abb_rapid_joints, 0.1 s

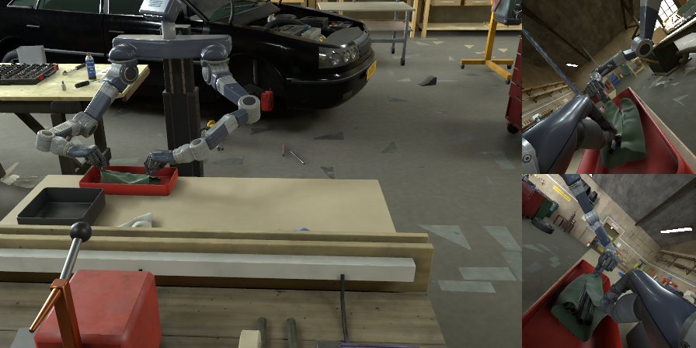R joints 40 52 -41 51 101 -97 -88, 542 -196 909, 3 54 -84, 5 84 54, 0, tips 15 43 124, 23 49 125, 7 51 126, -10 43 56, -22 42 51. L joints 32 70 -101 62 -23 54 80, 521 -11 885, -1 -57 -82, 1 82 -57, 0, tips 10 -40 125, 20 -44 123, 6 -49 126, -10 -41 57, -22 -42 51. Torso joints 559. Base. Camera 2356 537 1744, -90 -5 -43, -5 100 -1
T_ROB_R: MoveAbsJ [39.7,52.1,-40.6,50.9,101.0,-97.1,-88.0], vmax, fine, tool0;
T_ROB_R: g_MoveTo 0.0;
T_ROB_R: Set_thumb [15.5,42.7,124.2];
T_ROB_R: Set_index [22.8,49.5,125.4];
T_ROB_R: Set_middle [7.3,50.9,125.7];
T_ROB_R: Set_ring [-10.0,42.6,55.7];
T_ROB_R: Set_little [-21.9,41.9,50.8];
T_ROB_L: MoveAbsJ [31.9,70.2,-100.6,61.9,-22.9,54.0,80.3], vmax, fine, tool0;
T_ROB_L: g_MoveTo 0.0;
T_ROB_L: Set_thumb [10.4,-40.2,124.7];
T_ROB_L: Set_index [19.6,-43.7,123.1];
T_ROB_L: Set_middle [6.0,-48.6,125.9];
T_ROB_L: Set_ring [-10.2,-41.4,56.7];
T_ROB_L: Set_little [-21.7,-41.5,51.0];
Set_torso [559.4];
Set_base [0.0,0.0,0.0];

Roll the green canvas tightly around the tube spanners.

T_ROB_R: Set_thumb [18.9,70.8,110.2];
T_ROB_R: Set_index [19.3,34.8,118.7];
T_ROB_R: Set_middle [4.4,36.7,117.2];
T_ROB_R: Set_ring [-10.1,42.6,55.7];
T_ROB_R: Set_little [-21.3,41.1,51.5];
T_ROB_L: MoveAbsJ [32.0,70.7,-100.2,61.8,-22.4,53.7,81.2], vmax, fine, tool0;
T_ROB_L: g_MoveTo 0.2;
T_ROB_L: Set_thumb [18.8,-71.9,109.7];
T_ROB_L: Set_index [19.5,-35.1,118.2];
T_ROB_L: Set_middle [4.2,-33.0,116.4];
T_ROB_L: Set_ring [-10.2,-43.4,55.7];
T_ROB_L: Set_little [-21.0,-40.8,51.5];
Set_base [0.1,-0.3,0.0];
